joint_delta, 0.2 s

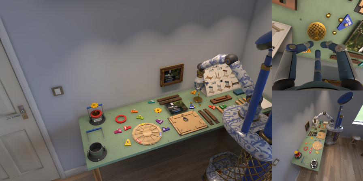R joints -12 43 2 86 -1 51 -61, 573 122 133, -1 0 -100, 25 97 0, 22, tips 0 -22 146, 15 9 145, -15 9 145. Torso joints 578. Base. Camera -845 1230 1337, 78 -26 -57, -35 -94 -5

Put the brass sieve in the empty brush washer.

R500500500501500498500505t500499501i502501501m497502501 B500500500
